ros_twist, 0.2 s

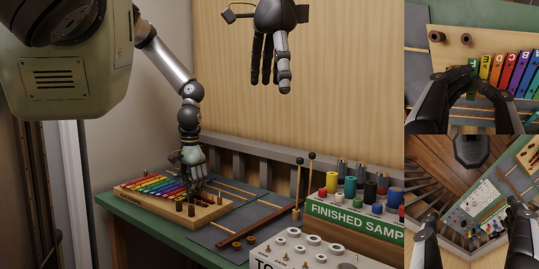R 410 -33 466, 0 0 -100, 0 100 0, 126, tips 0 -75 145, 23 74 147, 0 74 147, -23 74 147. L 251 418 83, 0 -1 -100, -69 72 0, 3, tips 0 10 145, 23 -8 145, 0 -11 147, -23 -11 147. Base. Camera 251 -706 531, 3 97 -24, 100 -4 -3

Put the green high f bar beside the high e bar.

right_twist: {linear: {x: 0.000, y: 0.000, z: 0.000}, angular: {x: 0.00, y: 0.00, z: 0.00}}
right_gripper: {position: 0.126}
right_thumb: {thumb_x: 0.000, thumb_y: 0.000, thumb_z: 0.000}
right_index: {index_x: 0.000, index_y: 0.000, index_z: 0.000}
right_middle: {middle_x: 0.000, middle_y: 0.000, middle_z: 0.000}
right_ring: {ring_x: 0.000, ring_y: 0.000, ring_z: 0.000}
left_twist: {linear: {x: -0.003, y: 0.012, z: -0.036}, angular: {x: 0.00, y: 0.00, z: 0.00}}
left_gripper: {position: 0.000}
left_thumb: {thumb_x: 0.000, thumb_y: 0.000, thumb_z: 0.000}
left_index: {index_x: 0.000, index_y: 0.000, index_z: 0.000}
left_middle: {middle_x: 0.000, middle_y: 0.000, middle_z: 0.000}
left_ring: {ring_x: 0.000, ring_y: 0.000, ring_z: 0.000}
cmd_vel: {linear: {x: 0.000, y: 0.000}, angular: {z: 0.00}}
